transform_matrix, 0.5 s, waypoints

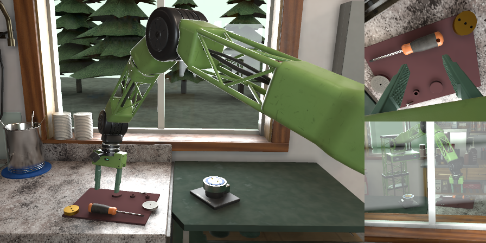R 1049 128 82, -9 17 -98, 74 67 5, 65. Base. Camera 69 490 581, 79 -56 -24, -57 -82 1
matrix: -0.662 0.744 -0.088 1.049 0.725 0.666 0.175 0.128 0.189 0.052 -0.981 0.082; gripper: 0.065
base: 0.000 0.000 0.000

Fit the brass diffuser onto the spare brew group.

matrix: -0.224 0.974 -0.039 1.079 0.827 0.211 0.520 0.209 0.515 0.084 -0.853 0.081; gripper: 0.072
